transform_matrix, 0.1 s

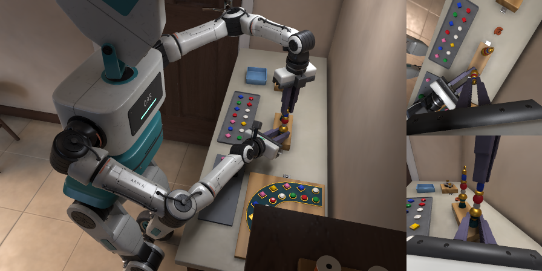R 521 290 51, 37 87 -31, 92 -39 0, 23. L 521 288 164, 0 0 -100, 74 67 -1, 14. Base. Camera 590 -728 990, -25 67 -70, 94 35 0
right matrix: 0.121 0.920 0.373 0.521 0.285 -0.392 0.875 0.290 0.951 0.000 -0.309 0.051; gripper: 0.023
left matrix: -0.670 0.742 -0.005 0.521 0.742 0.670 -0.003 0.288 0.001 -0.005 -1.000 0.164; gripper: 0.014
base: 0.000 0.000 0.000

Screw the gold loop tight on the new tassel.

right matrix: 0.120 0.920 0.373 0.521 0.287 -0.391 0.874 0.290 0.950 0.002 -0.311 0.050; gripper: 0.019
left matrix: -0.277 0.961 0.003 0.521 0.961 0.277 0.001 0.288 0.000 0.003 -1.000 0.164; gripper: 0.010
